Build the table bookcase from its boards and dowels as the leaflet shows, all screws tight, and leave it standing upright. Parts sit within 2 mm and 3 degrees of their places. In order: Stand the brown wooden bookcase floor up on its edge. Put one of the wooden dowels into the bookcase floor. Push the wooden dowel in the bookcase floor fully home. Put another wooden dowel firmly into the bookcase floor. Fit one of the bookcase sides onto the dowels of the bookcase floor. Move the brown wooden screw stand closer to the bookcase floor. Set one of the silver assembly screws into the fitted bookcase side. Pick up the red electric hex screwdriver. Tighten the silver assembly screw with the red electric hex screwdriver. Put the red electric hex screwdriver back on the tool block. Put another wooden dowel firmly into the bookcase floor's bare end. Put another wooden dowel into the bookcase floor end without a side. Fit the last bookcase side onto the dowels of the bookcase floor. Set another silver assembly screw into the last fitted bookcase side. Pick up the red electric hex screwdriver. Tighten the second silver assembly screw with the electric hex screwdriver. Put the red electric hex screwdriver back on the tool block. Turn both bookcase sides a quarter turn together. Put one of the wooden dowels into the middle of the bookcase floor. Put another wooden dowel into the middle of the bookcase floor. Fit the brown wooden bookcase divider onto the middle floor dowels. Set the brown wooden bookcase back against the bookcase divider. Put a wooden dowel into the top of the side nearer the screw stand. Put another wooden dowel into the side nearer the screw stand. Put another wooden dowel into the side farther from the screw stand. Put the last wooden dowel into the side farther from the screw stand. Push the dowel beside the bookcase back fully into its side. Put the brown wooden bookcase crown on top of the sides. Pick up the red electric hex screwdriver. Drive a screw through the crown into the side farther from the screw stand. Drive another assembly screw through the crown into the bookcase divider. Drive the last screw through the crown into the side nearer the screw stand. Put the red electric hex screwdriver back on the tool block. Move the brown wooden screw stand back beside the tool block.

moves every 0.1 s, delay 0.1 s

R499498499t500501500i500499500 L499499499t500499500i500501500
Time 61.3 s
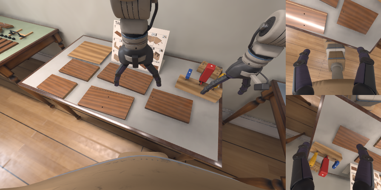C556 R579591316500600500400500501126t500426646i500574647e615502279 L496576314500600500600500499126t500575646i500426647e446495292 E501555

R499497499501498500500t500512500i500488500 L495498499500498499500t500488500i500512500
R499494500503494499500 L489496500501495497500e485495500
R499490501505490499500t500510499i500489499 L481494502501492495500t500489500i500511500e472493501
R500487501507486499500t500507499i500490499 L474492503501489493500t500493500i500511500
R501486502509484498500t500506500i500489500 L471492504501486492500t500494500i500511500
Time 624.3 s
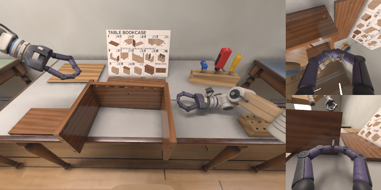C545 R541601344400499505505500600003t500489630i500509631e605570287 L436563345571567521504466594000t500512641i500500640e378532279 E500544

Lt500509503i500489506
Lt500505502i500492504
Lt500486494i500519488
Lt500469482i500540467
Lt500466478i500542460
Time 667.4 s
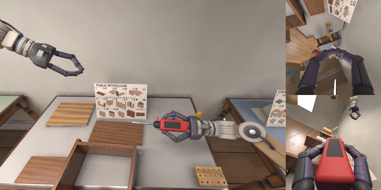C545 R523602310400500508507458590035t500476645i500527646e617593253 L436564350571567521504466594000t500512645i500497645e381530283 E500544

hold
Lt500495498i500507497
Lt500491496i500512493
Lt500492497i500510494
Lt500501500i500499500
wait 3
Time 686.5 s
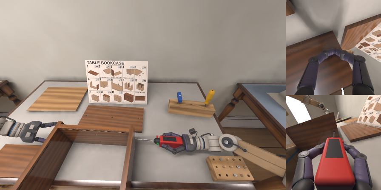C545 R526638309400505506507532594035t500476645i500527646e612593263 L398637317572567519507465594000t500511640i500498642e364554258 E500544

R493497499
hold
R493497498
hold
R493497498
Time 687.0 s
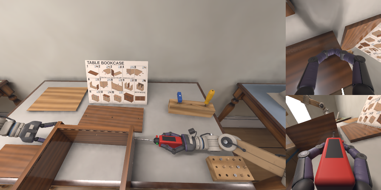C545 R525638309400505506507532595035t500476645i500527645e612593263 L397637317572567519507466594000t500510640i500498642e364554258 E500544

hold
R493498498
hold
R493497499
R493497499
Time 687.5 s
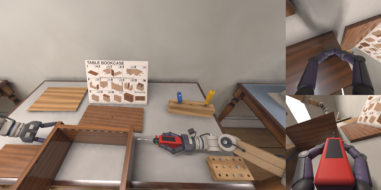C545 R525638309400505506507532595035t500476645i500527645e611593263 L397637317572567519507466594000t500510640i500498642e364554258 E500544

hold
R493497498
R493497498
Lt500500501
R493498498
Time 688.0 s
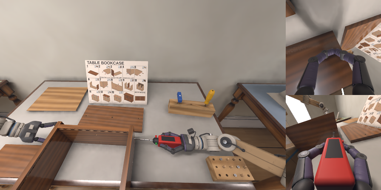C545 R524638310400505506507531595035t500476645i500527645e611593263 L397637317572567519507466594000t500510640i500498642e364554258 E500544

hold
R493497498
hold
R493497498
hold
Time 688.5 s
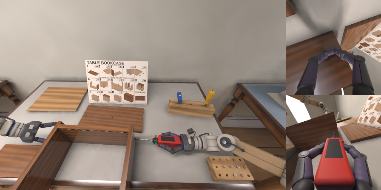C545 R524638310400505506507531595035t500476645i500527645e611593263 L397637317572567520507465594000t500510640i500498642e364554258 E500544

R493497499
hold
R493497498
hold
hold
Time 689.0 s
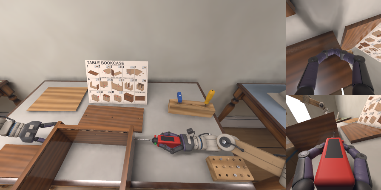C545 R523638310400505506507531595035t500476645i500527645e611593263 L397637318572567520507465594000t500510640i500498642e364554258 E500544

hold
hold
R493498498
hold
R493497498
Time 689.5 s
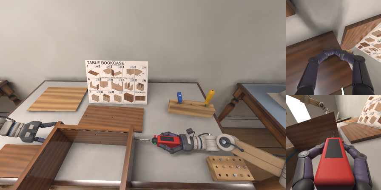C545 R523638310400505506507531595035t500476645i500527645e610593263 L397637318572567520507465594000t500510640i500498642e364554258 E500544

hold
R493497498
hold
R493497498
hold
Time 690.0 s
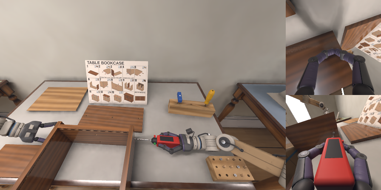C545 R522638310400505506507531595035t500476645i500527645e610593263 L397637318572567520507465594000t500510640i500498642e364554258 E500544

R493498498
R492498499
hold
R493497498t500540478i500445464
R493497498
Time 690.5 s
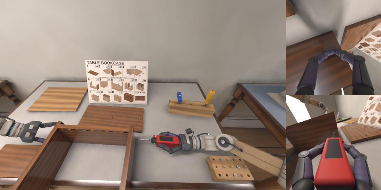C545 R522638310400505506507530595035t500476645i500527645e610594263 L397637318572567520507465594000t500510640i500498642e364554258 E500544

hold
R493497498
hold
hold
hold
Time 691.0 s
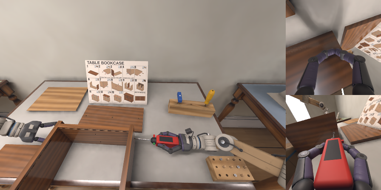C545 R522638310400505507508529595035t500476645i500527645e610594263 L397637318572567520507465594000t500511640i500498642e364554258 E500544

R493498498
hold
hold
R493498497497499501500
R493498497499499501500
R494497498502499500500
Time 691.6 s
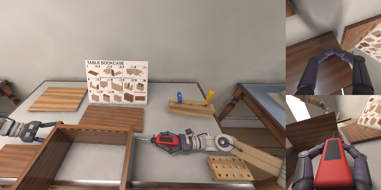C545 R521638310400504506507526596035t500476645i500527645e610594263 L397637318572567520507465594000t500510640i500498642e364554258 E500544

R494497498504499500500
R495498498507499500500
R496498498510500500500
R500497498510500499500
R506497497507499499500
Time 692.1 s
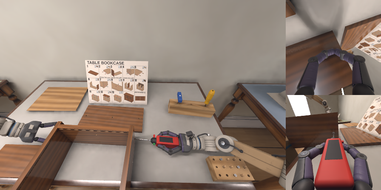C545 R522638310400505507508510599035t500476645i500527645e611593263 L398637317572567519507465594000t500510640i500498642e364554258 E500544

R511498497
R515498498
R510498498500500501500
hold
hold
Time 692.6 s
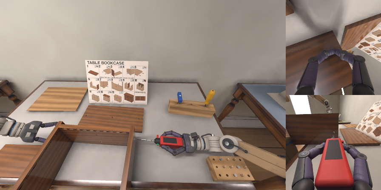C545 R526637309400504507507507600035t500476645i500527646e613592262 L398637318572566519507465594000t500511641i500498642e364554258 E500544

R501498499
L503498499
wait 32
R503495499 L500497499
R505492499 L497496499
R506488498 L493495500t500502500i500501500
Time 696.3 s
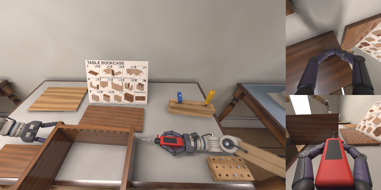C545 R527636309400504507507507600035t500476645i500527646e614591262 L398637317573566519507465594000t500511641i500498642e365554258 E500544

R506485498 L490494500t500506503i500493504
R507485499 L489494500t500506502
R507486499 L491494500t500499501i500501500
R505491499 L495496500t500491497i500512494
L499497499t500490498i500514494
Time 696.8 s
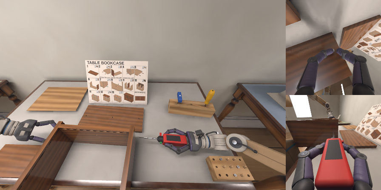C545 R530630309400504507507507600035t500476645i500527646e618589260 L392634318572566519507465593004t500515643i500495645e365553260 E500544

Lt500493498
Lt500500501i500500501
Lt500502501i500497502
Lt500502501
hold
Lt500496499i500506497
R501495499 L501496499t500491497i500512494
R501490499e498494500 L501491499e502494503
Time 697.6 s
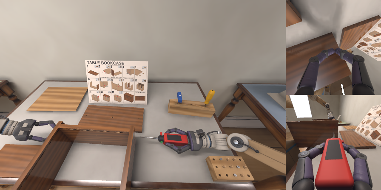C545 R530630309400504507507507600035t500476645i500527646e619588259 L392634318572566519507465594000t500512644i500498644e365553260 E500544

R501485499e496489500 L501485499t500498500i500502499e502488503
R501481499e496484500 L501480498t500501501i500499501e502483503
R500477499e497483499 L501477498t500501501i500498501e501480502
R500471499e499481498 L501472499e500477501
R501473499e499481499 L501474499t500497499i500505498e501479502
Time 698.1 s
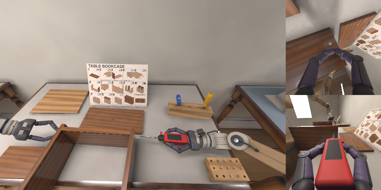C545 R530629309400504507507507600035t500476645i500527646e618589259 L392633318572566519507465593000t500512645i500497645e365551260 E500544

R502477499e498481500 L501476499t500492496i500511494e502480502
R501479499e497482501 L501478499t500492496i500512494e502481503
R500479499e497482501 L501479499t500497499i500505498e502481503
R500478499e497481501 L501478499t500501501i500499501e502480503
R501477499e497480501 L501477498t500502501e501479502
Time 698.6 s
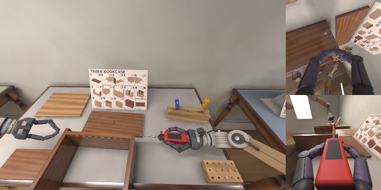C545 R530628310400504507507507600035t500476645i500527646e617590258 L392633319572566519507465593000t500511644i500498644e365551260 E500544

R501477498e498480501 L501477498t500501500e501479502
R501478498e497481501 L501479499e502481503
R501478499e497480501 L502478499t500495498i500506497e502481503
R501477499e498480501 L502477499t500491497i500511494e501480502
R501476499e498480501 L501477498i500511494e501479502
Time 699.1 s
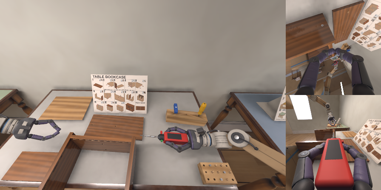C545 R530629310400504507507507600035t500476645i500527646e616591258 L392633319572566519507465593000t500511644i500498645e365552261 E500544

R501477499e497481501 L501478498t500498499i500503498e501480503
R500478499e497480502 L501478499t500502500i500499500e502480503
R500478499e497481501 L501477499e502480503
R501477499e497481501 L501477499e501480503
R501481498e496482502 L501481498t500497499i500504498e502482503
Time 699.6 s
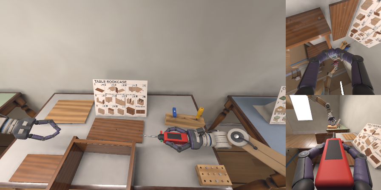C545 R530628310400504507507507600035t500476645i500527646e615592258 L392633319572566519507465593000t500512644i500497645e365552261 E500544

R501485499e494483504 L501485498t500493497i500510495e503485505
R501491499e494490504 L501490499t500491497i500512495e503491504
Lt500498499i500503499
Lt500501501i500499501
hold
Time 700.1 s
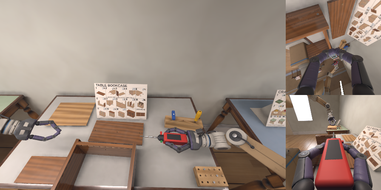C545 R530630310400504507507507600035t500476645i500527646e613594258 L392635319572566519507465594000t500511644i500498644e366554261 E500544

hold
Lt500498499i500502499
Lt500494497i500508496 B500499503
Lt500491496i500512494 B499496513
Lt500494498i500508496 B497491528
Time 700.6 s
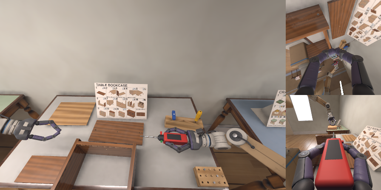C545 R530630310400504507507507600035t500476645i500527646e613594258 L392635319572566519507465594000t500511644i500499644e366554261 E500544

Lt500501500i500499500 B496485542
B495481555
B494479564
Lt500498499i500502499 B494477569
Lt500494498i500508496 B494475573
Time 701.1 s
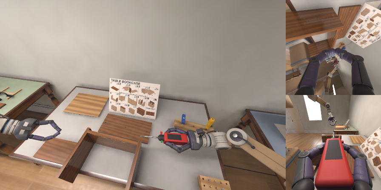C545 R530630310400504507507507600035t500476645i500527646e613594259 L392634319572566519507465593000t500512644i500497645e366554261 E500544

Lt500491497i500512494 B494476571
Lt500494498i500508496 B494478563
Lt500501501i500499501 B495482553
L501499499 B496486541
R500498499 Lt500501500 B498491525
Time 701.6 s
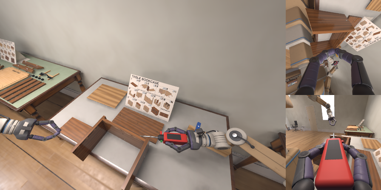C544 R530630310400504507507507600035t500476645i500527646e612594259 L392634319572566519507465593000t500512645i500497645e365554262 E500544

B499496511
Lt500495498i500507497
Lt500491496i500512493
Li500512494
Lt500499500i500501500
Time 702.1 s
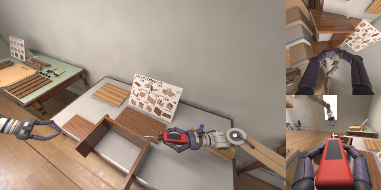C545 R530630310400504507507507600035t500476645i500527646e613594258 L392635319572566519507465593000t500510644i500498644e366554261 E500544

Lt500501501i500499501
Lt500501500i500499500
hold
Lt500498499i500504498
Lt500493497i500510495
R501498498501499500500 Lt500492497i500512494
R503496495503497499500 Lt500496498i500506497
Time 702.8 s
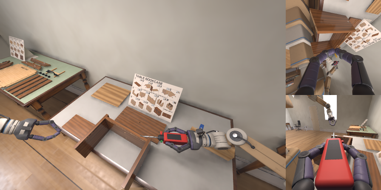C545 R530630310400504506506506600035t500476645i500527646e613594259 L392635319572566519507465593000t500511644i500498644e366554261 E500544

R506493491506494498500 Lt500501500i500499500
R508489486510490497500
R510487484512488496500
R512487484513487495500 Lt500498500i500503499
R513487485513486496500 Lt500494498i500509496
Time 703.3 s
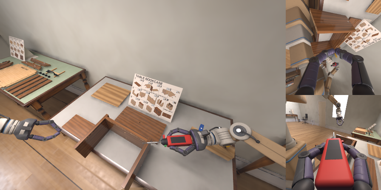C545 R534626303401510490489489599035t500476645i500527646e618587263 L392634319572566519507465593000t500512644i500497645e366554261 E500544

R515488486513486496500 Lt500492497i500512494
R517489488514486496500 Lt500496498i500506497
R519489490514485495500 Lt500501500i500499500
R520490491513485495500
R521490493513486496500e503471521 Li500499500
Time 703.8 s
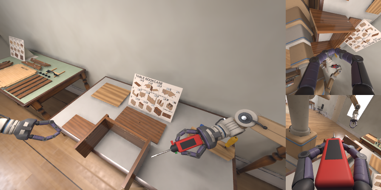C545 R543621297408523469463467587035t500476645i500527646e622576271 L392634319572566519507465593000t500512644i500497645e366554261 E500544

R522491494513486496500e503468521 Lt500498499i500503499
R523492496513486495500e500466521 Lt500493498i500509496
R524493497514486495500e499465520 Lt500492497i500512494
R524494499514486496500e496466519 Lt500496498i500506497
R525495499514486496500e494469518 Lt500501500i500499500
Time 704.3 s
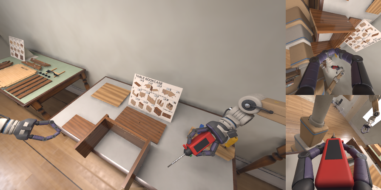C545 R556619295419539455441452564035t500476645i500527646e623558279 L392634319572566519507465593000t500510644i500498644e366554261 E500544

R525496501513486495500e490471517
R526496502513486495500e490469517 Lt500501500
R527497504514486495500e490472515 Lt500498499i500503499
R527498505514486495500 Lt500494498i500509496
R527499506514486495500 Lt500492497i500512494
